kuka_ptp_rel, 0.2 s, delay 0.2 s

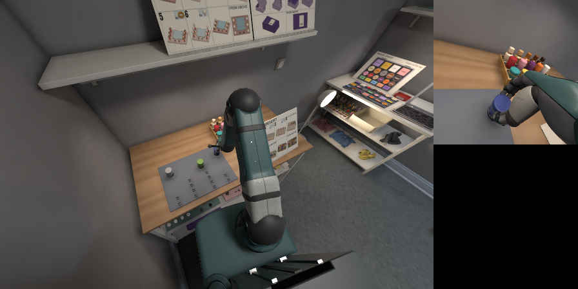R joints 5 48 119 -27 27, 586 -14 65, 13 26 -96, 90 -43 0, 36, tips 15 19 124, 24 70 125, 6 71 125. Torso joints 713. Base. Head -16 51. Camera 13 152 859, 60 -17 -78, -27 -96 0

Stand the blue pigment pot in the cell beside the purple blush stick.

PTP_REL {A1 1.23, A2 -3.06, A3 -0.98, A4 4.13, A5 -0.17}
GRIP(21.2)
